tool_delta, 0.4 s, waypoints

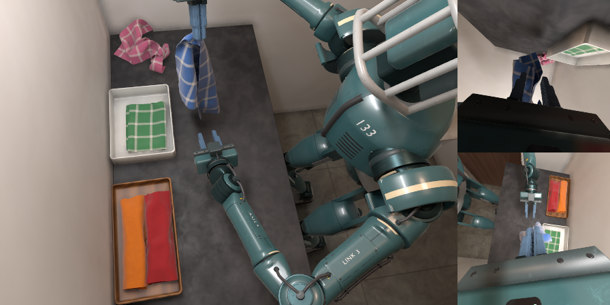R -30 616 576, 7 83 -55, -87 -22 -44, 3. L -6 905 463, -24 39 89, -97 -1 -26, 30. Camera 1063, 5 91 42, 100 -6 0

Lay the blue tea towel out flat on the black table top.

R502501500503499480503 L490501524503494501500
